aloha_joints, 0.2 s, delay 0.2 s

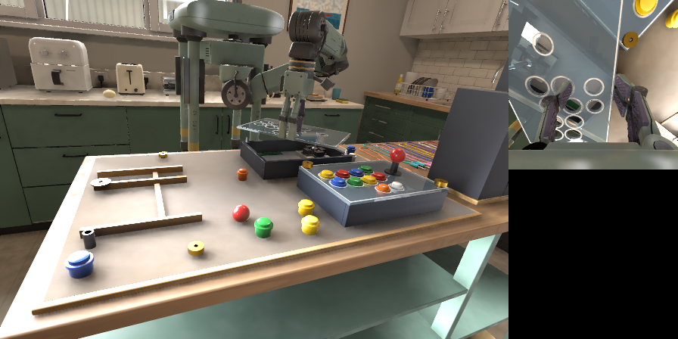R joints -68 112 70 116 62 96 -92, 618 25 134, 0 -1 -100, 62 -78 1, 70. Torso joints 607. Base. Camera 1236 -357 305, -85 38 -38, 38 92 8
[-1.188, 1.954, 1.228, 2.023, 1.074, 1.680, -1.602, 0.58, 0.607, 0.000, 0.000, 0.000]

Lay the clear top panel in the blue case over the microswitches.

[-1.313, 1.974, 1.246, 2.009, 1.069, 1.676, -2.169, 0.49, 0.608, 0.000, 0.000, 0.000]
